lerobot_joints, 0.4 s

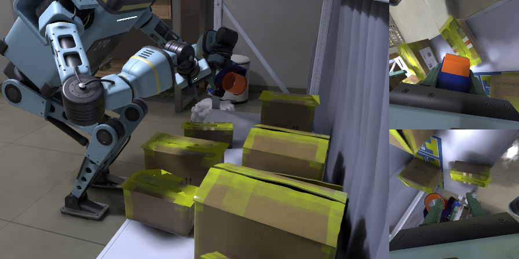R joints 84 44 -50 122 67 -62 -54, 523 -81 577, 24 66 -71, -85 -21 -48, 56. L joints 81 26 -36 104 69 -98 11, 538 105 536, -8 -46 -88, 62 67 -41, 58. Torso joints 112. Base. Camera 731 -1129 899, -21 89 -40, 97 23 0
{"right_j1.pos": 83.7, "right_j2.pos": 44.2, "right_j3.pos": -50.4, "right_j4.pos": 122.0, "right_j5.pos": 67.4, "right_j6.pos": -62.3, "right_j7.pos": -53.5, "right_grip.pos": 51, "left_j1.pos": 81.2, "left_j2.pos": 26.2, "left_j3.pos": -36.4, "left_j4.pos": 103.5, "left_j5.pos": 68.6, "left_j6.pos": -98.4, "left_j7.pos": 11.2, "left_grip.pos": 52, "t1.pos": 111.6, "forward.pos": 0.0, "left.pos": 0.0, "turn_left.pos": 0.0}

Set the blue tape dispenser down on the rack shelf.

{"right_j1.pos": 96.4, "right_j2.pos": 39.7, "right_j3.pos": -50.7, "right_j4.pos": 109.2, "right_j5.pos": 86.9, "right_j6.pos": -68.3, "right_j7.pos": -101.3, "right_grip.pos": 51, "left_j1.pos": 73.9, "left_j2.pos": 19.3, "left_j3.pos": -32.8, "left_j4.pos": 108.6, "left_j5.pos": 66.3, "left_j6.pos": -92.1, "left_j7.pos": 39.2, "left_grip.pos": 44, "t1.pos": 111.8, "forward.pos": 0.0, "left.pos": 0.1, "turn_left.pos": 0.0}
